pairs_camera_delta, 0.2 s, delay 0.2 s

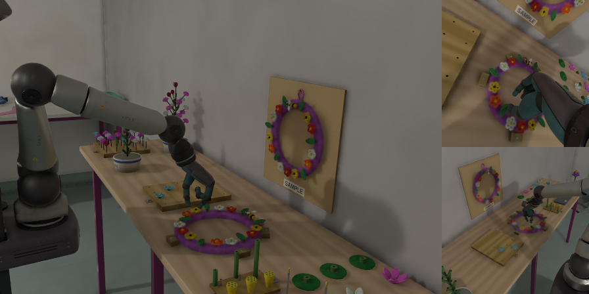R -75 164 1205, -23 95 22, 95 17 25, 10, tips 15 29 124, 15 64 125, 6 44 74, -10 40 66, -21 39 60. Base. Camera 557, 3 -96 -26

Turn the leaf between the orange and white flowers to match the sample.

position x=-8 y=+3 z=+0 rotation rx=-0.6 ry=+20.5 rz=+3.5 grip=+1 thumb thumb_x=+1 thumb_y=+0 thumb_z=+1 index index_x=+0 index_y=+0 index_z=+0 middle middle_x=+0 middle_y=+0 middle_z=+0 little little_x=+0 little_y=+0 little_z=+0 | base forward=+0 left=+0 turn_left=+0.0
